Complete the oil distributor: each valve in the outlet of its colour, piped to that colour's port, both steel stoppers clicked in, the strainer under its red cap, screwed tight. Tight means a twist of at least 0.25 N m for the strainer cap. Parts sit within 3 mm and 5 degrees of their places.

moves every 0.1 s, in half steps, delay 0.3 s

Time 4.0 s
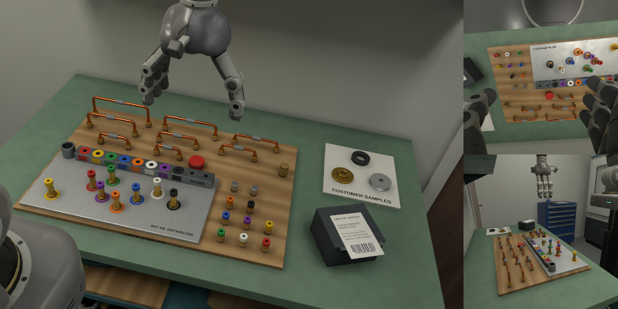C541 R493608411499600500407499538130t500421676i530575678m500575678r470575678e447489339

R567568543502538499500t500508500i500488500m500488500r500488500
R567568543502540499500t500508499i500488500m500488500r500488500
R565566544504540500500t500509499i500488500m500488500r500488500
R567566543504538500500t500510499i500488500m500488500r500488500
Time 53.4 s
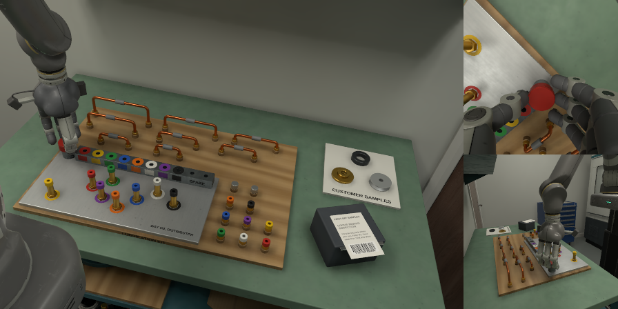C541 R410671450500600500467500594037t500470676i530523677m500530679r470525677e407525388

R501498502500606500500t500506498r500501500
R501498502499606498500t500506499i500501500m500493498
R501498502499606498500
R500500500502606499500t500507498m500492498e448526488
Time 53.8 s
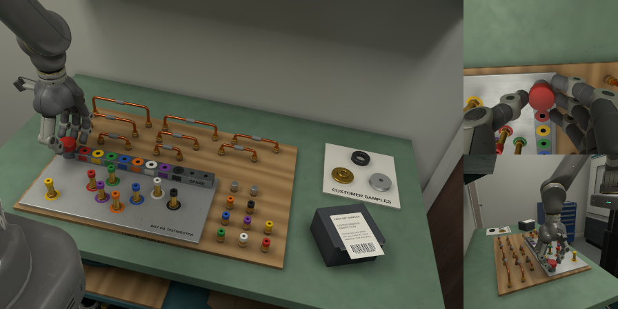C541 R410671450500600500547500588037t500470676i530524677m500530679r470525677e396528385

R502500499502606499500t500508498
R502498499500606500500t500507498
R503498501500606500500
R503500501500606500500
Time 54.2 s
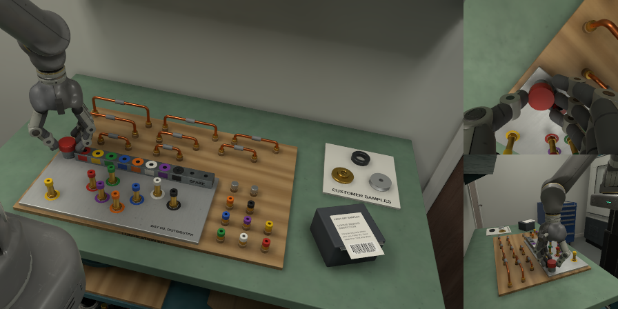C541 R410671450500600500597500525037t500470676i530525677m500530678r470526677e385534383

R502498499500606500500e453540485
R502498499500608500500
R502500499499608498500
R502498499499606498500
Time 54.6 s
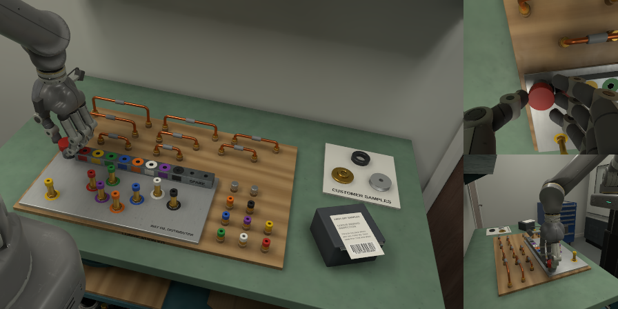C541 R410671450500600500584500445037t500470676i530525677m500530678r470526677e375542380

R502498499502606499500m500493498
R501498497502606499500t500506498
R501498497500602500500
R502500499500576500500
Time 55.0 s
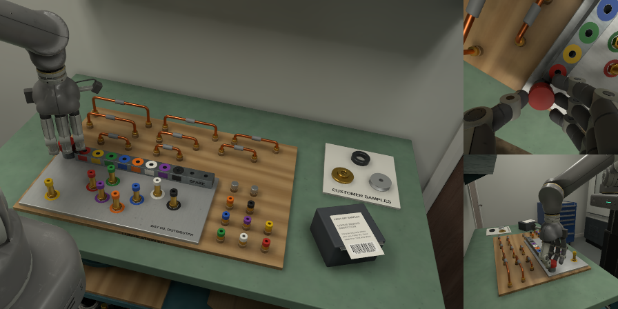C541 R410671450500600500516500401037t500470676i530525677m500530679r470526677e367551377

R502498499500548500500t500508498m500492498e488522495
R501498497500524500500r500499500
Rt500509498i500499500
Rm500491498r500498500
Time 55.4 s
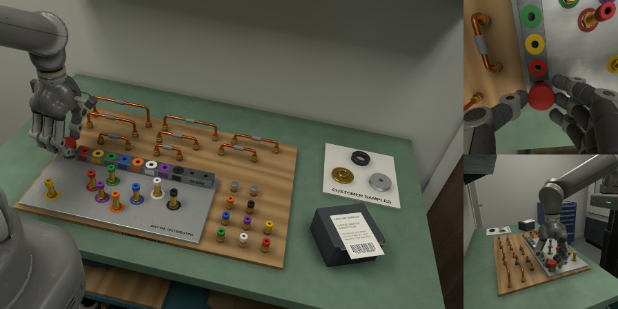C541 R410671450500600500458500409037t500470676i530525677m500530678r470526677e362559375

hold
Rt500506499m500493499r500499500
Rt500502500m500498500r500501500
Rt500499500i500501500m500501500r500502500
Rt500498500i500503500m500502500r500503500
Rt500497499i500505500m500504499r500504500
Rt500496499i500506500m500505499r500505500
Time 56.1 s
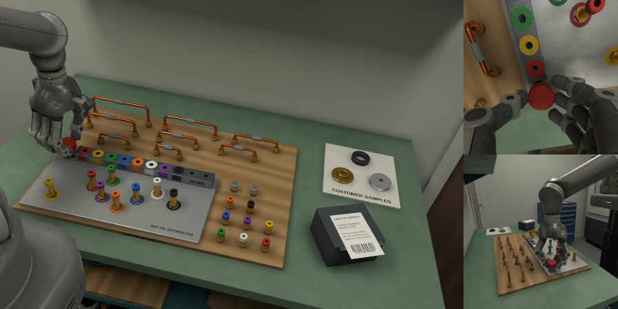C541 R410671450500600500455500411038t500469676i530524677m500530679r470524677e362559375

Rt500493499i500509500m500505499r500509500
Ri500508501m500503500
Rt500496500r500506501
Rt500499500
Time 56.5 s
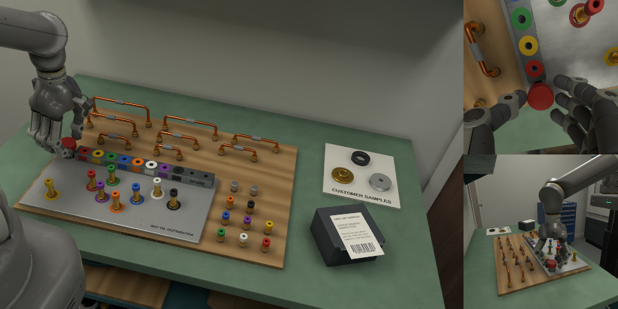C541 R410671450500600500455500411046t500466676i530529677m500535678r470529677e362559375

R501498502
R500490500i500501500
R500482500
R502470499
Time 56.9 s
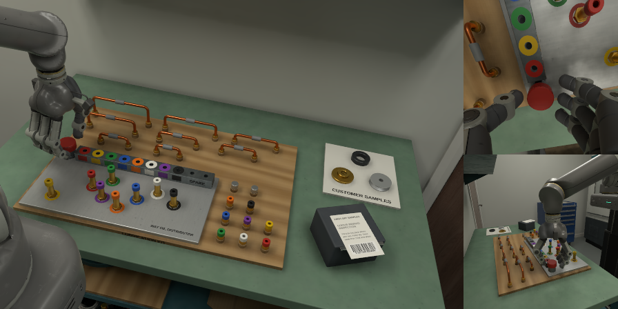C541 R410671450500600500455500411052t500461676i530536678m500537678r470536678e362559375

R510464497500498500500t500504500i500495500m500496500r500495500
R527468492500492500500t500512500i500488500m500488500r500488500
R549478485498486501500i500488500m500488500r500488500
R572488477498480501500t500504500i500499500m500498500r500499500
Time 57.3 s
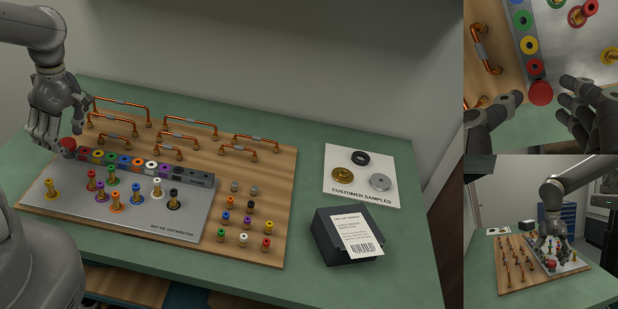C541 R411666450500600500455500411052t500461676i530536678m500537678r470537678e363555374

R588494473498474501500t500504499i500498499m500498499r500497499e540474528
R595494469498472501500t500503500i500497500m500497500r500497500
R597496465497472499500t500503500i500497500m500497500r500497500
R598498462497472499500t500506498i500496499m500496499r500496499
